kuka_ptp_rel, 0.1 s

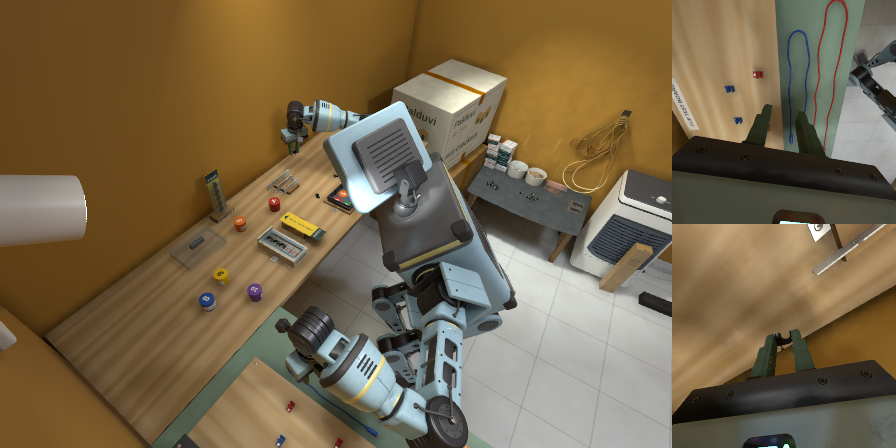R joints 143 75 -97 75 -96 95 -121, 523 -622 872, 9 -13 -99, 87 50 1, 22. L joints 151 75 -87 109 -74 113 -15, 431 420 963, 0 0 -100, -79 -61 0, 34. Torso joints 257. Base. Camera 412 768 1827, -5 -70 -72, -100 4 3

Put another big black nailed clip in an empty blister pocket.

R: PTP_REL {A1 0.00, A2 -0.67, A3 1.00, A4 4.04, A5 0.40, A6 1.75, A7 7.21}
R: GRIP(18.0)
L: PTP_REL {A1 0.01, A2 -0.06, A3 0.01, A4 -0.06, A5 0.01, A6 0.02, A7 0.00}
